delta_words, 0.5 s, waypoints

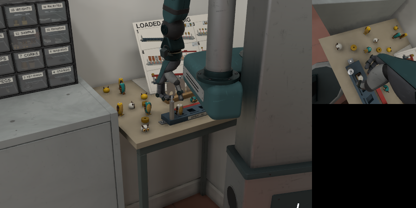R 61 475 1069, 45 81 -37, -62 58 52, 28, tips 15 30 124, 23 73 99, 5 73 105. Base. Camera 551, -1 42 91, 100 2 0

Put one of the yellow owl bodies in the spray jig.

R left 122 up 4 away 18 tipnear 1 ccw 5 tipright 1 open 1t500500500i500501500m500501500 B500500500
